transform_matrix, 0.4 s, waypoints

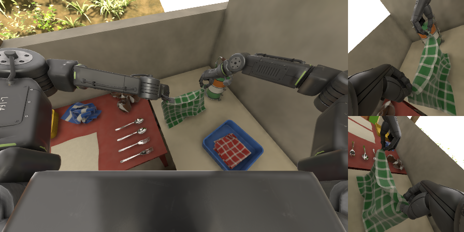R 571 -166 1035, 2 1 -100, 49 87 2, 0, tips 14 36 102, 19 48 105, 5 46 104, -8 36 47, -18 35 43. L 485 44 1035, 2 0 -100, -96 27 -2, 0, tips 14 -39 102, 19 -44 104, 5 -46 104, -9 -36 47, -18 -35 43. Base. Head 0 60. Camera 122 -1 1499, 50 0 -87, 0 -100 0
right matrix: -0.870 0.493 0.018 0.571 0.493 0.870 0.012 -0.166 -0.010 0.019 -1.000 1.035; gripper: 0.000; thumb: 0.014 0.036 0.102; index: 0.019 0.048 0.105; middle: 0.005 0.046 0.104; ring: -0.008 0.036 0.047; little: -0.018 0.035 0.043
left matrix: -0.270 -0.963 0.018 0.485 -0.963 0.270 0.000 0.044 -0.004 -0.017 -1.000 1.035; gripper: 0.000; thumb: 0.014 -0.039 0.102; index: 0.019 -0.044 0.104; middle: 0.005 -0.046 0.104; ring: -0.009 -0.036 0.047; little: -0.018 -0.035 0.043
base: 0.000 0.000 0.000
head: 0.000 1.046

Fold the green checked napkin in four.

right matrix: -0.862 0.507 0.023 0.602 0.507 0.862 0.012 -0.153 -0.014 0.022 -1.000 1.008; thumb: 0.015 0.046 0.098; index: 0.018 0.040 0.102; middle: 0.005 0.040 0.101; ring: -0.009 0.035 0.047; little: -0.018 0.034 0.043
left matrix: -0.208 -0.977 0.035 0.516 -0.978 0.209 0.011 0.057 -0.018 -0.032 -0.999 1.008; thumb: 0.015 -0.047 0.097; index: 0.018 -0.039 0.102; middle: 0.005 -0.040 0.102; ring: -0.008 -0.035 0.047; little: -0.018 -0.034 0.043
head: 0.002 1.046
